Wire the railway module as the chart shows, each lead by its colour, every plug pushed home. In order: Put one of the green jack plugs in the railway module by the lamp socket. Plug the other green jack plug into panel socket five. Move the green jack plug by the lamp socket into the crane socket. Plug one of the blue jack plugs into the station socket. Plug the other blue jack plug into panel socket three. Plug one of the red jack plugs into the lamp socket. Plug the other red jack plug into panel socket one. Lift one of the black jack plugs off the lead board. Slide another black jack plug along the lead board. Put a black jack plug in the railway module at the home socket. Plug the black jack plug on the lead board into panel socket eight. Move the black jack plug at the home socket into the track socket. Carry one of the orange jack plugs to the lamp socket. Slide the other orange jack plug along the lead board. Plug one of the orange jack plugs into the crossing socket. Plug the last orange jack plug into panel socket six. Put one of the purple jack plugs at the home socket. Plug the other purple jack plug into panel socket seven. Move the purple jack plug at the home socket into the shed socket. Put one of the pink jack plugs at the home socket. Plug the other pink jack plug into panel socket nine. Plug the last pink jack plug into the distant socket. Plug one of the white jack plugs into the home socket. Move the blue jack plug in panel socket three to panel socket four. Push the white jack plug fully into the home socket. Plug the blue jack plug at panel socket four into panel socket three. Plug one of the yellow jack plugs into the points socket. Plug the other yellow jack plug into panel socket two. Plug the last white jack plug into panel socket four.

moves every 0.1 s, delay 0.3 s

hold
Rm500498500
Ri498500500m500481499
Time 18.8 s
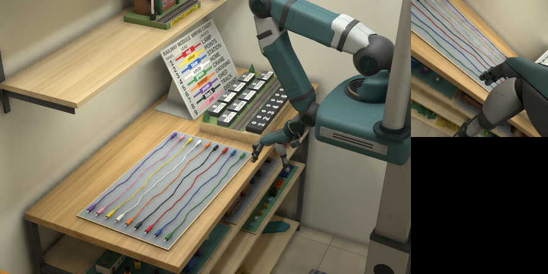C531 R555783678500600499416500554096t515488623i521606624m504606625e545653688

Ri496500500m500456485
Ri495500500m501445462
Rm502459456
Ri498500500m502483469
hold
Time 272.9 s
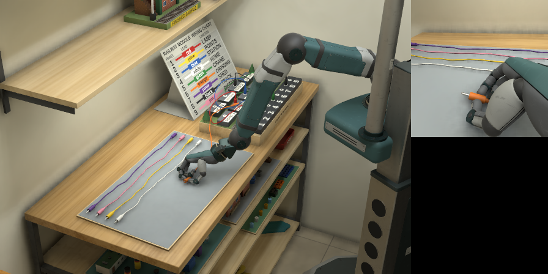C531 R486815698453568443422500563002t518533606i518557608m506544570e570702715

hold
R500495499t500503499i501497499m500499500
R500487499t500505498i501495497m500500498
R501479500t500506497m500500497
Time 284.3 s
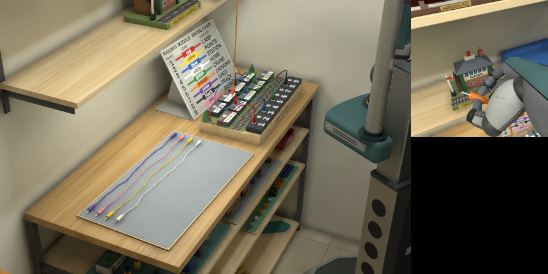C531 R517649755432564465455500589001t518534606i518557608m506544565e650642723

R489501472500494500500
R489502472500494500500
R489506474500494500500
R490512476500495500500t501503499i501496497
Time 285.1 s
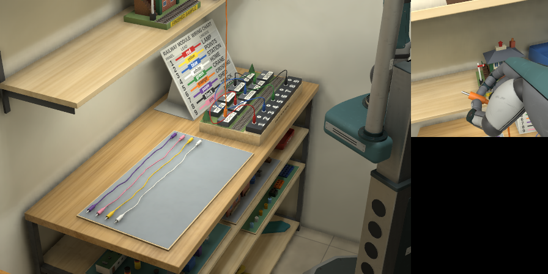C531 R509654735438565455441500581001t519534607i519556607m506544565e646642723

R500536499t500504498
R500536499
R500535500
R500535500
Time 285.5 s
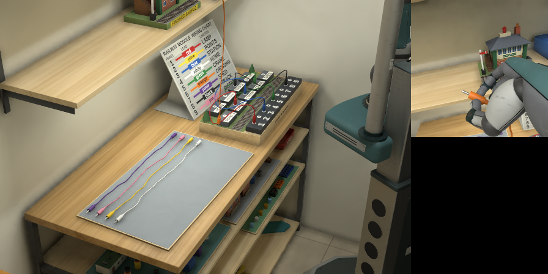C531 R508669733438564454440500580001t519534607i519556607m506544565e647642723

R500536500t500503499i500497499
R500535499
R500531497
R499524495500499500500
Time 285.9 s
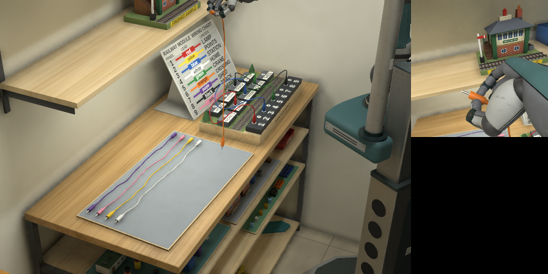C531 R508684733438564454440500580001t519534607i519556607m506544565e647642723

R499514496
hold
hold
hold
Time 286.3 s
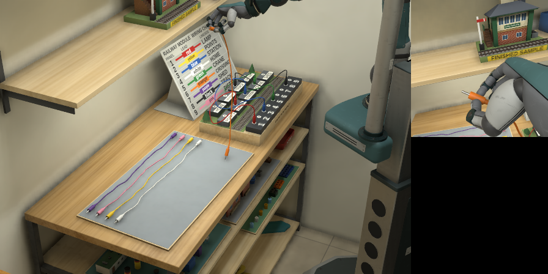C531 R508694731439564454440500580002t519534607i519556608m506544565e644642723

hold
hold
hold
hold
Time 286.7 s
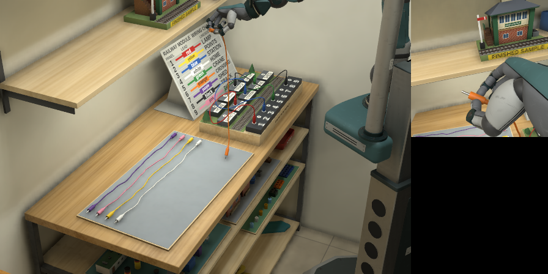C531 R508694731439564454440500580002t519534607i519556608m506544565e644642723

hold
hold
hold
hold
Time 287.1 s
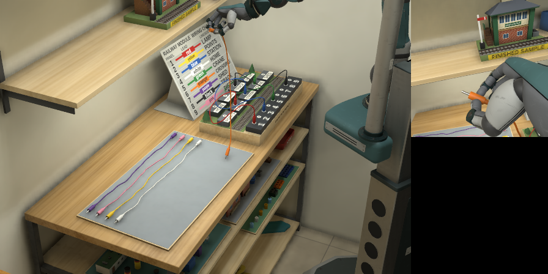C531 R508694731439564454440500580002t519534607i519556608m506544565e644642723

hold
hold
R500500499
R500500489500498500500
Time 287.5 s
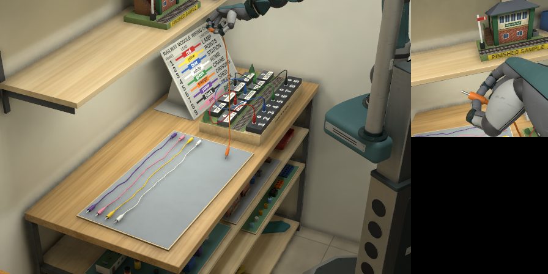C531 R508694731439564454440500580002t519534607i519556608m506544565e644642723

R499499478500495500500
R498499472500494500500
R497500471500494500500
R496503469500494500500
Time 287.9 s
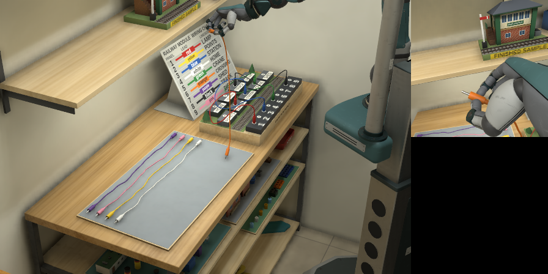C531 R508694727440564452437500578002t519534607i519556608m506544565e644642723

R494506467500493500500
R491511466500493500500
R489515465500493500500
R488518464499493500500
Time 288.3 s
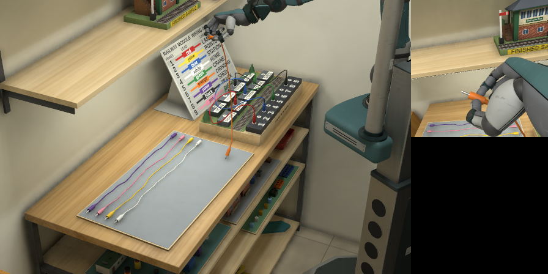C531 R506695714445565447430500572002t519534607i519556608m506544565e642642722

R488519464499494500500t500505498
R488520465500494500500t500504498
R487522465500494500500
R485526463500494500500m500501499
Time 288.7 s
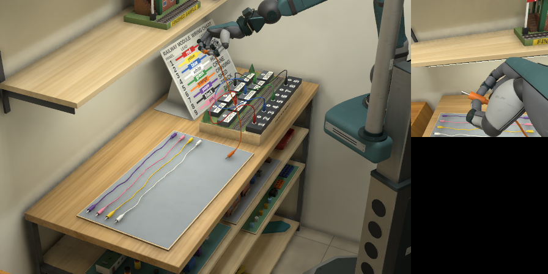C531 R501704698451565441423500564001t518534607i519556608m506544565e634643721

R484530462500494501500t500504498
R484531462500494501500t500505497i501496498
R485532462500494500500t500506497i501495498m500500499
R485532463500494500500i501494497
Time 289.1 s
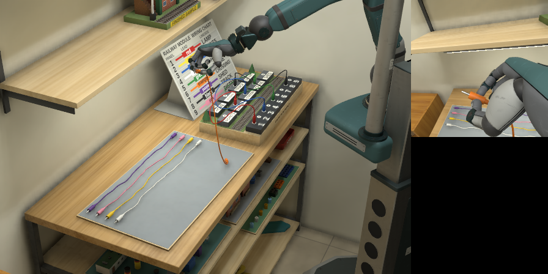C531 R495713685456565438418500558002t518534607i519556608m506545564e623647717

R484533464499495500500t501507497m500500499
R484535465499495500500
R485536465500495501500i501494497
R485537466500495501500
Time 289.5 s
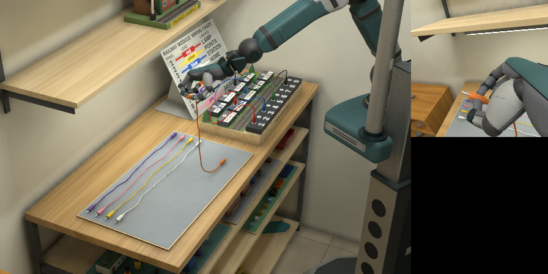C531 R489727670461565434414500551001t518534606i519556608m506545564e610653711

R485539467499496500500
R484541469499497500500
R484543470500497500500
R485543472500497501500
